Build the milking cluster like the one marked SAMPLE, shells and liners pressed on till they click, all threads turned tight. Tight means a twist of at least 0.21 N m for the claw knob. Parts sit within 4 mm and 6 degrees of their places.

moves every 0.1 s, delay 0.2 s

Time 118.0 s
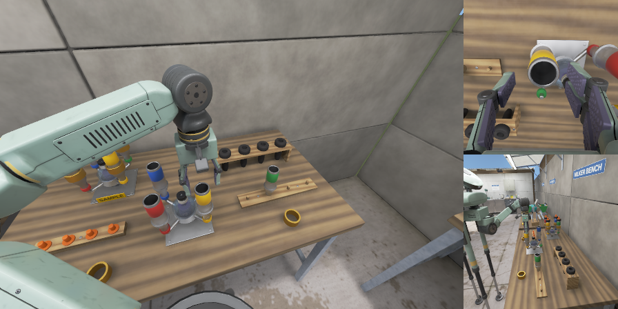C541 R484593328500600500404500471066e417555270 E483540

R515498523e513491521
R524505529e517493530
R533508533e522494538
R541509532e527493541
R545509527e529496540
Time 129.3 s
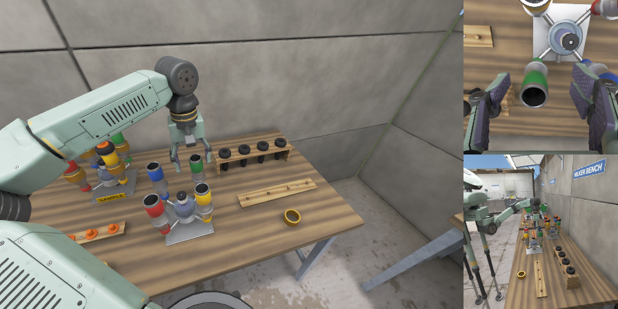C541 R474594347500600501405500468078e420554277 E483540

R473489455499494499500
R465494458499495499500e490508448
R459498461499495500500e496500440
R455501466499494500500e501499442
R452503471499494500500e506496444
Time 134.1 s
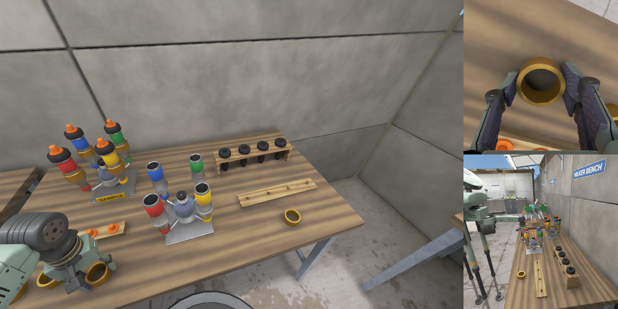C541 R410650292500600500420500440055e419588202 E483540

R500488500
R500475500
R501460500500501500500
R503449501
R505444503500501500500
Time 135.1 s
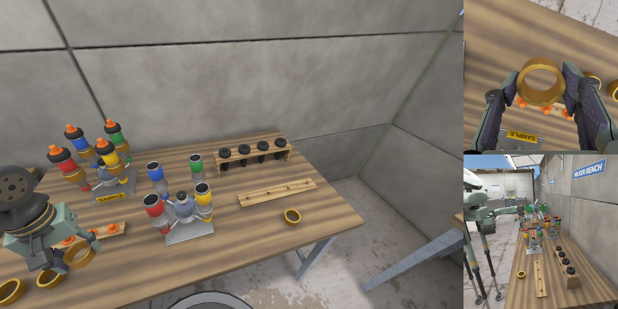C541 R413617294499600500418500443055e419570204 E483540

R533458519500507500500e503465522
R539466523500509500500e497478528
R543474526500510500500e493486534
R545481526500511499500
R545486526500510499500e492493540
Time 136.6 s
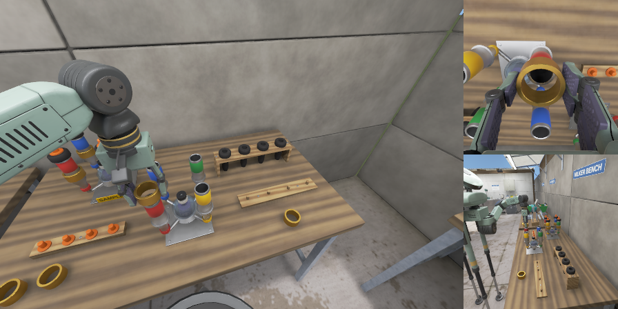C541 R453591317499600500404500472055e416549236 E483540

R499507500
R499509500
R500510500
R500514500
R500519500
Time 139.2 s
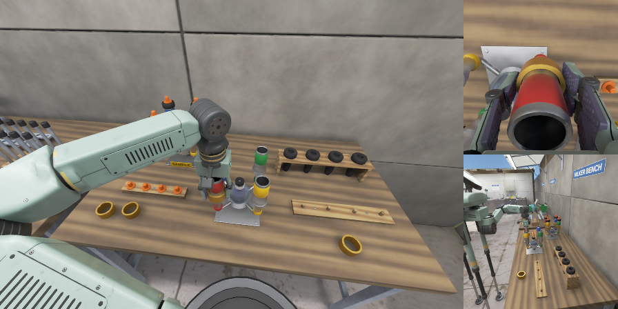C543 R493615330500600500401500513055e423559272 E507542

hold
hold
R500501500500500500523
hold
hold
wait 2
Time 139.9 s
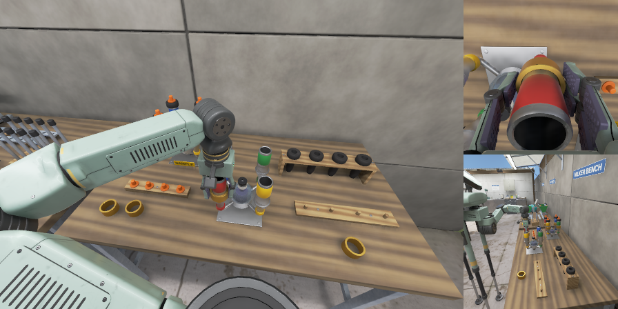C543 R494615330500600500401500514059e424559273 E508542

R500500500
hold
R500495500
R500487500
R499474500
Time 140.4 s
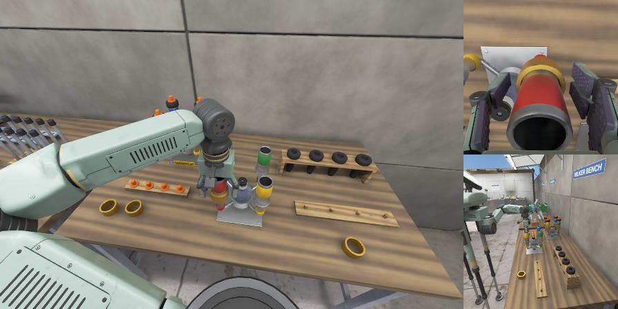C543 R494615330500600500401500514078e424559273 E508542

R498461500
R497451500500499500500
R495447500e508477495
R492453501499498500500e507479494
R488462501499497500500e504489496
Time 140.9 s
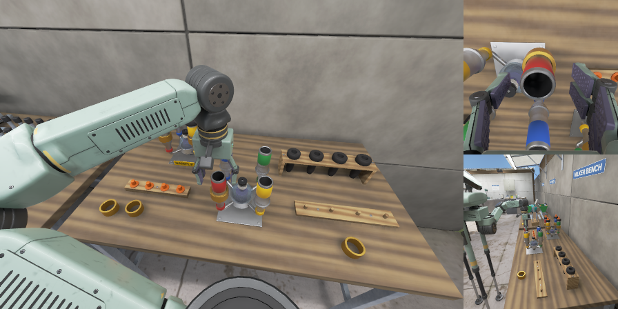C543 R493596330500600501401500513078e425553272 E508542

R483477502500495500500e498502496
R479493502500494500500
R470507503500492500500
R460518504500490501500
R453523504500489500500
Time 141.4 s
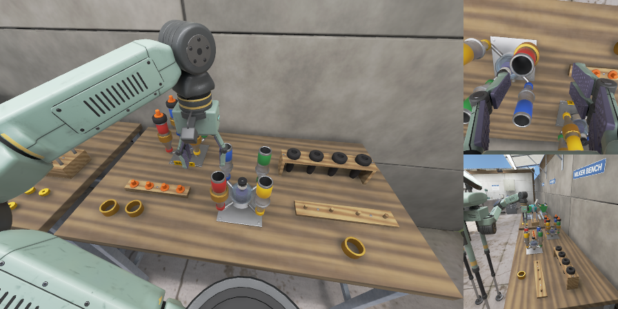C543 R485583330501600500400501505078e426550268 E508542

R450525504500488500500e490516475
R449525504500487501500e493508472
R449525504500487501500e495507475
R449526504500487500500e495512480
R450527504500487500500e495514484
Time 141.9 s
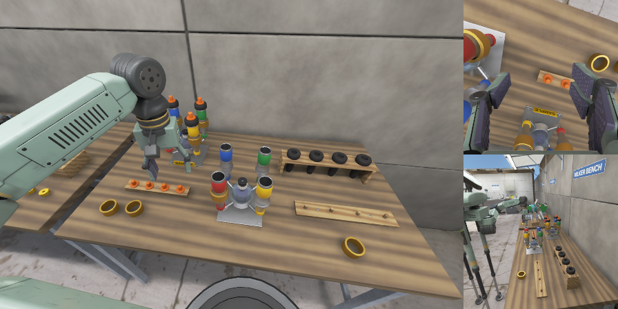C543 R460596333500600500401500484078e420558256 E508542

R450529504500487501500
R451531504500488501500
R453534504500488501500
R457537504501489501500
R461541504501490501500
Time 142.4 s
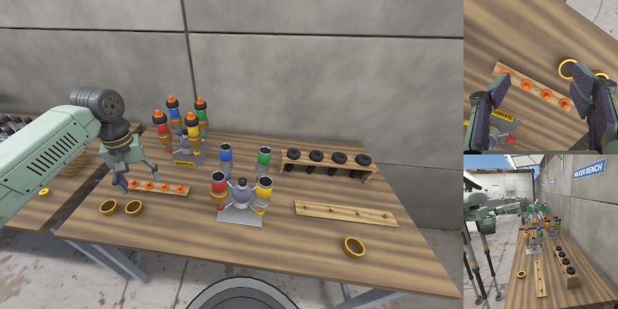C543 R433611335501600499408501462078e418566248 E508542

R467544504501492501500
R476543503500494501500
R485539502500496501500
R493529502
R497519501
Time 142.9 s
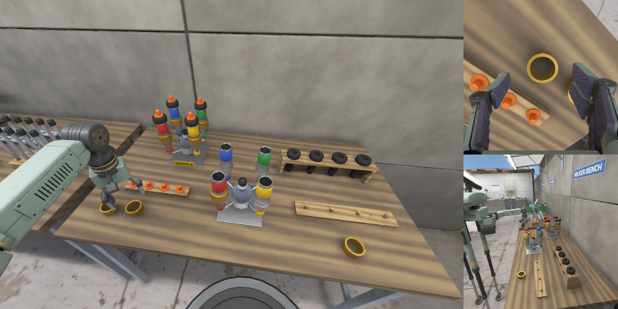C543 R416633336501600499415500448078e416577246 E508542

R499511500
hold
hold
hold
R500500500500499500500
R501501501
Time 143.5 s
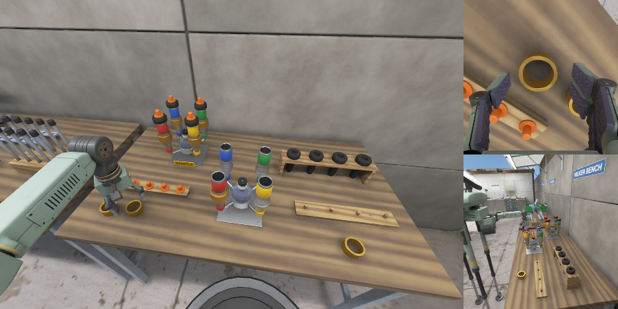C543 R415641337500600500415500447078e415581246 E508542

R502503502
R502507502
R501512502
R501515501
R500515500
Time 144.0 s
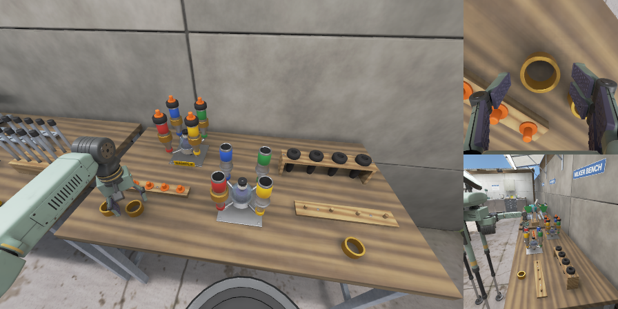C543 R415643337500600500415500447078e415582247 E508542

R500513500
R500509500
R500506500
hold
hold
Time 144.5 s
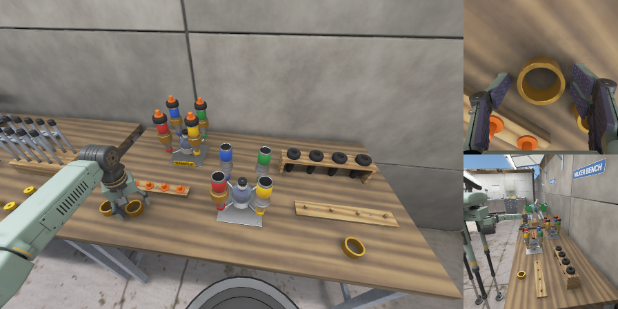C543 R415649337500600500415500447078e415585247 E508542

hold
R500500500500500500468
hold
hold
hold
hold
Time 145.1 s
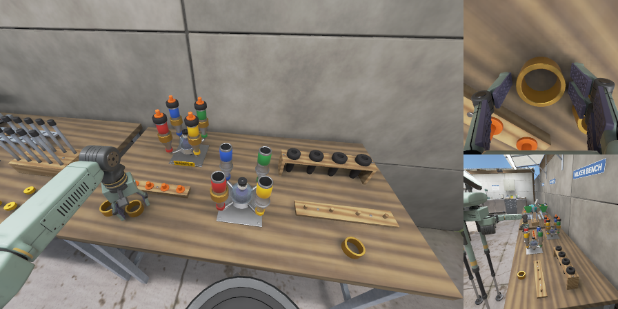C543 R415650337500600500415500447071e415586247 E508542

hold
hold
hold
hold
hold
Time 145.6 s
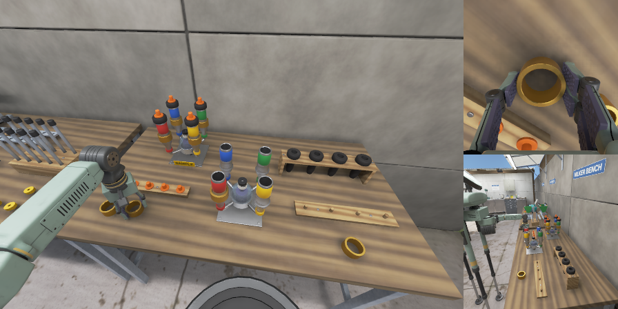C543 R415650337500600500415500447055e415586247 E508542

R500498500
R500491500
R501481501
R506466502501501500500
R513455503500503500500
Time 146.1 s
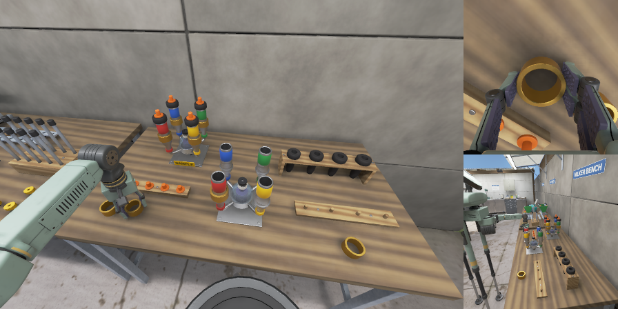C543 R415648337500600500415500447054e415585247 E508542

R522451506500506500500
R531454509500508500500
R538458511500509500500
R542461513500510500500
R544465513500511499500
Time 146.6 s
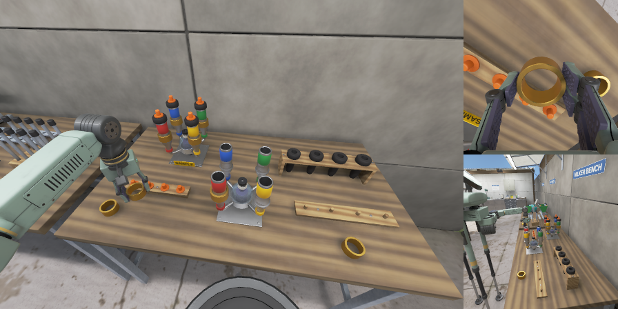C543 R426625340500600501411500454054e416574250 E508542

R545468513500511499500
R547469514500511500500
R547469514500511500500
R546469513500511499500
R547468514500511499500
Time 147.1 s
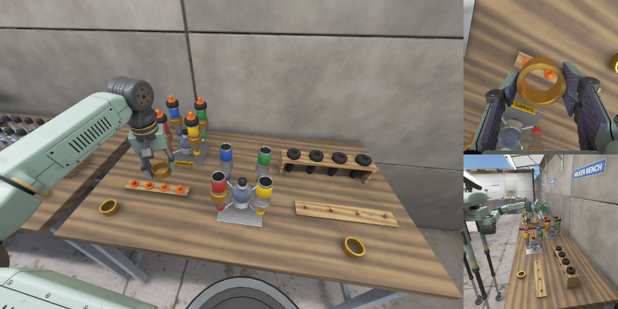C543 R450607347500600501404500473054e419564262 E508542

R547470514500511500500
R548471514500512500500
R549473514500512500500
R550475515500512500500
R547482514500511500500
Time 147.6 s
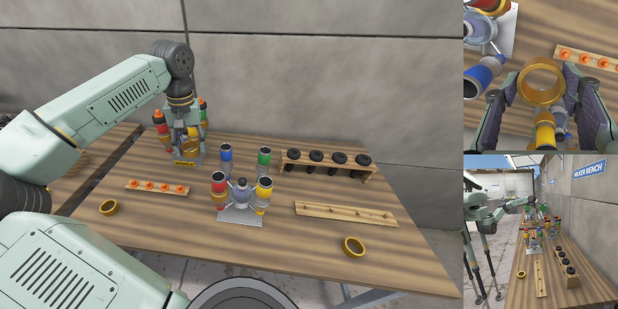C543 R475591354500600500400500494054e427555279 E508542

R543489512500510499500
R533500510500508499500
R523509507501506500500
R512513504
R505512501500501499500
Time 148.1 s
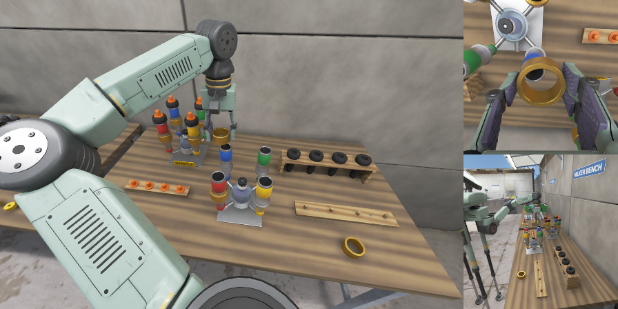C543 R497586361500600500401500512054e439550295 E508542

hold
R499501500500500500500
hold
hold
R500504500
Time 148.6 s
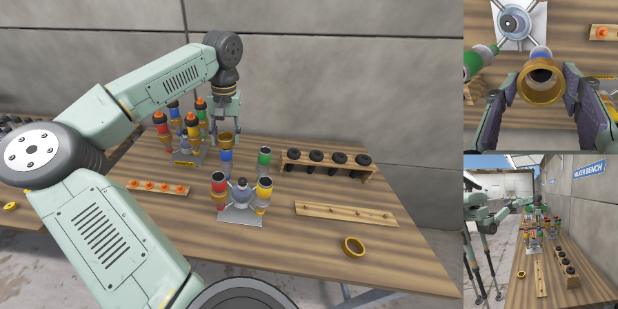C543 R499590361500600500401500513054e439552297 E508542

R501508500
R501510500
R500509500e498501498
R500513499
R500518499
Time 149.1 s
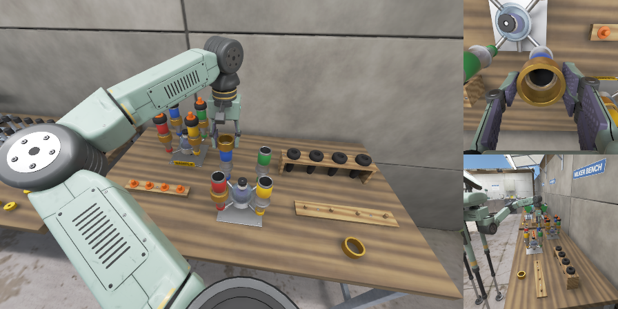C543 R499593361500600500401500513054e439554297 E508542

R500527500
R500532501
R500531500
R500526500
R500520499
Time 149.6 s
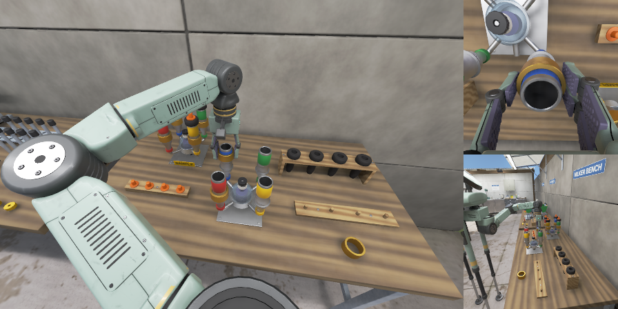C543 R499606361500600500401500513054e437558297 E508542

R500514500
R500508500
R500505500
hold
hold
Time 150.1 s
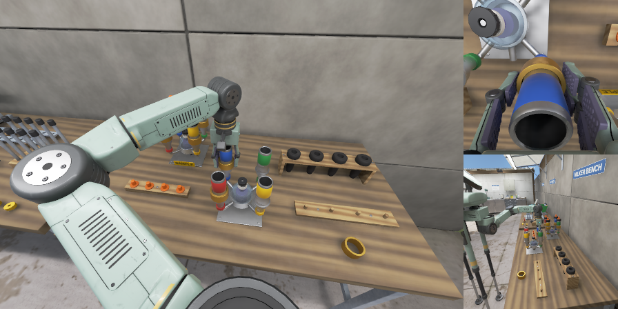C543 R499615361500600500401500513054e435563298 E508542

R500501500500500500524
hold
hold
hold
hold
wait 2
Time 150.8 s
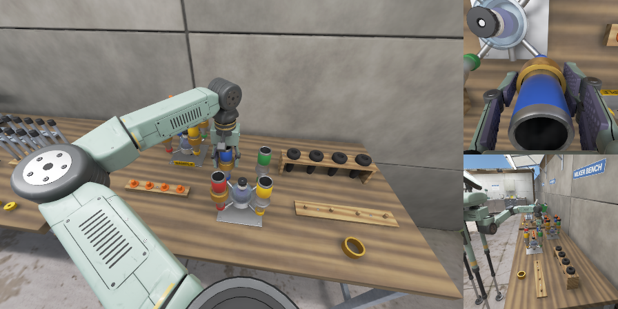C543 R499615361500600500401500513061e435563298 E508542

hold
R500498500
R500492500
R500483500
R499471500
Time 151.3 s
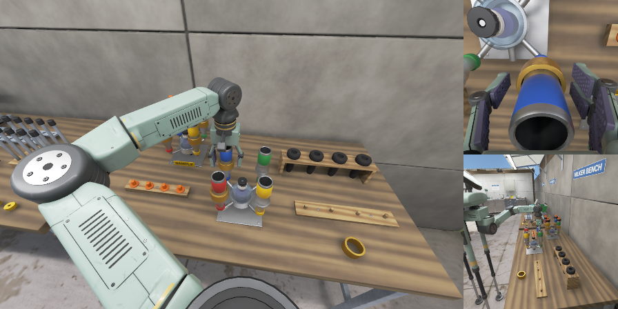C543 R499615361500600500401500513079e435563298 E508542

R498460499
R495452499500499500500
R492451498500498500500
R488456497500497500500
R484468496500496500500e500483488
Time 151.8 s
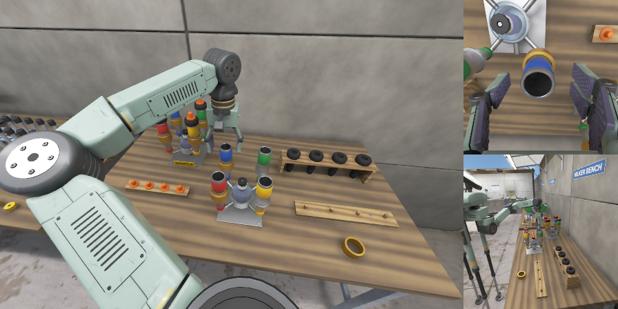C543 R498596361500600500401500512079e437556297 E508542

R478484496499494500500
R473498494499493500500
R465512492500491500500
R460520491500490500500
R455524490500488500500
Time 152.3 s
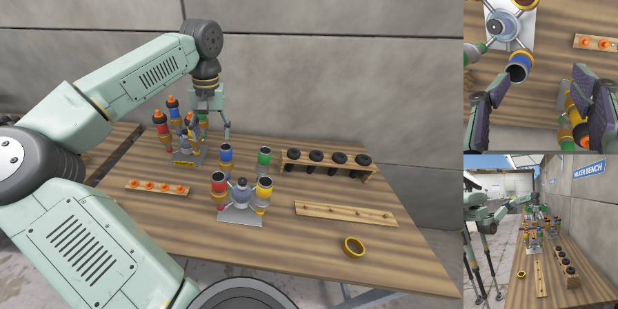C543 R486585358500600500400500502079e436550290 E508542

R453525490500488500500
R451526489500488501500
R452525489500488501500
R453525489500488500500e487512471
R451525489500487500500
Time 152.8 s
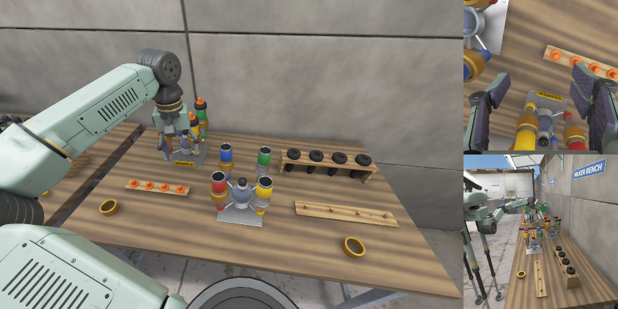C543 R462598353500600500402500481079e425558275 E508542

R451525489500487500500
R452525489500488500500
R452526489500488501500
R452525489500488501500
R452525489500487500500
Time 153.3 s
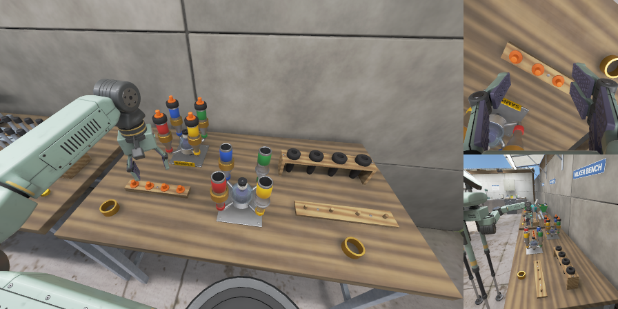C543 R437612347501600501408501460079e419566261 E508542

R452525489500487500500
R453525489500488501500
R452527489500488501500
R455526490500489501500
R457527490500489501500
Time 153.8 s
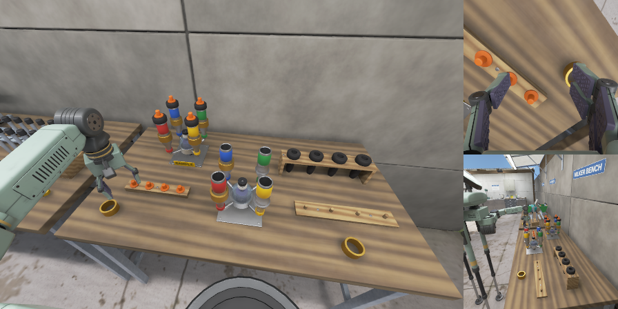C543 R411625342501600500420501440079e416573252 E508542

R465526492500491501500
R473523494500493501500
R485517497500496501500
R492512499
R498506500500499500500
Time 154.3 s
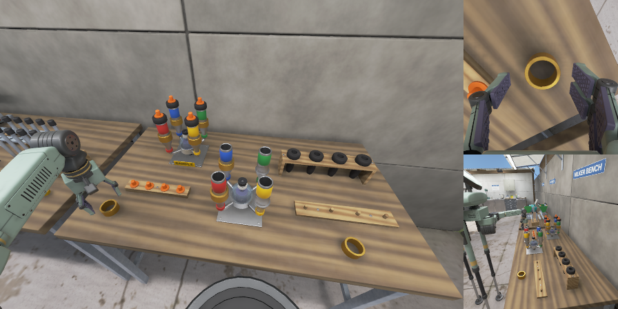C543 R393639337500600500431500427079e416580250 E508542

hold
hold
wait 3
R500499500
hold
hold
